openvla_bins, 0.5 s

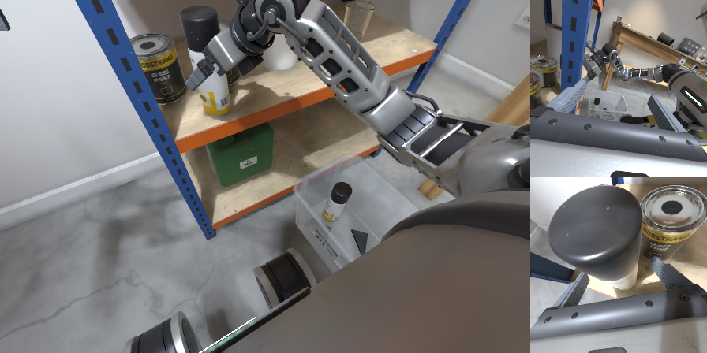R -104 -216 472, -61 8 79, 55 -68 49, 110. L -268 -124 204, 94 -16 30, 32 68 -66, 110. Camera 880, 0 -59 -81

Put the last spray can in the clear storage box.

123 126 131 128 128 128 162 128 128 128 128 128 128 255
